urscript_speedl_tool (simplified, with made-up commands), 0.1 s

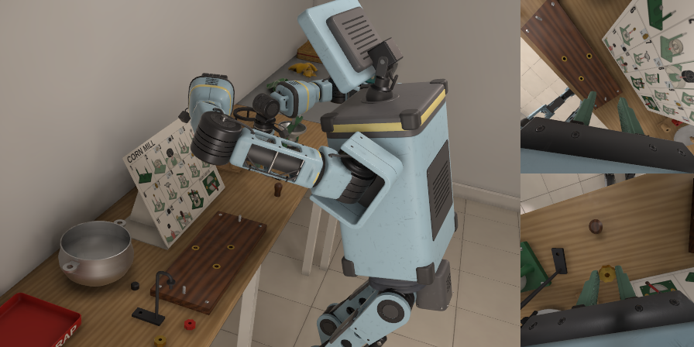R 90 905 1795, -1 100 -1, -37 -1 -93, 29. L -73 742 1481, -1 100 1, -36 -1 93, 39. Base. Camera 1020, 5 47 88, 99 -10 0

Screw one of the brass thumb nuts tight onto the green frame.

right: speedl(in_tool([0.030, -0.097, -0.059, 0.00, 0.00, 0.09]), a=5)
right: rq_move(254)
left: speedl(in_tool([0.000, 0.000, 0.000, 0.00, 0.00, 0.00]), a=5)
left: rq_move(163)
set_base([0.000, 0.000, 0.00])
